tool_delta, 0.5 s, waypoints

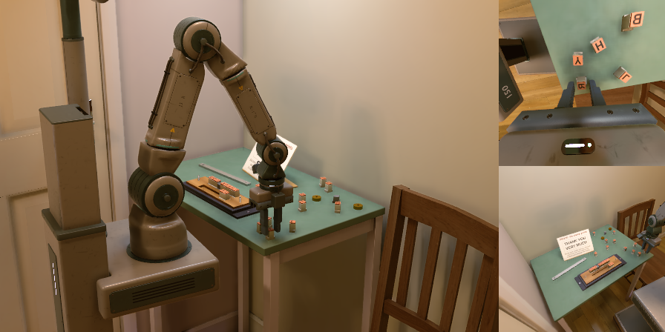R 55 811 1739, 0 100 0, 87 0 50, 28. Base. Camera 843, 0 34 94, 100 0 0

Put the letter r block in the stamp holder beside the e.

R500500504500500500500 B500500500
